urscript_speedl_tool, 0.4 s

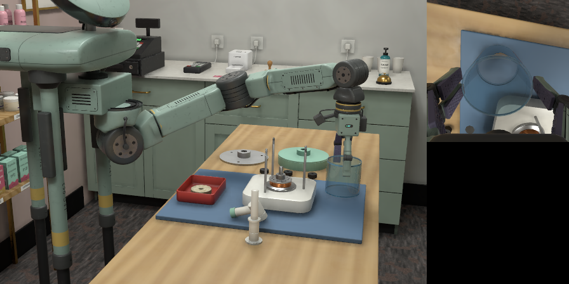R 343 480 1425, 0 100 0, -11 0 -99, 103. Base. Camera 564, 0 28 96, 100 0 0

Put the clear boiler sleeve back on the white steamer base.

speedl(in_tool([0.000, 0.000, -0.001, 0.00, 0.00, 0.00]), a=5)
rq_move(90)
set_base([0.000, 0.000, 0.000])
